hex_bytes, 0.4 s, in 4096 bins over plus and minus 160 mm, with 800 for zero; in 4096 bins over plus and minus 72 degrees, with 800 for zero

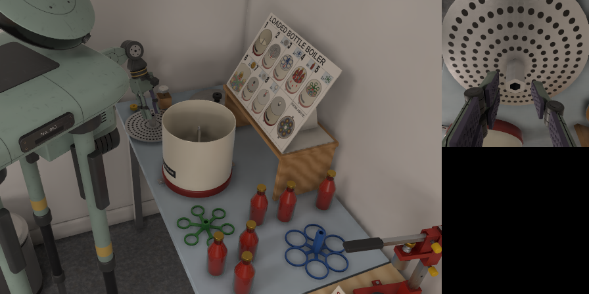R -206 1000 1436, 28 94 -21, 60 0 80, 40. Base. Camera 1810, 4 63 78, 100 -6 0

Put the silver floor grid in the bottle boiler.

82F8008618078057FDE0E800800800
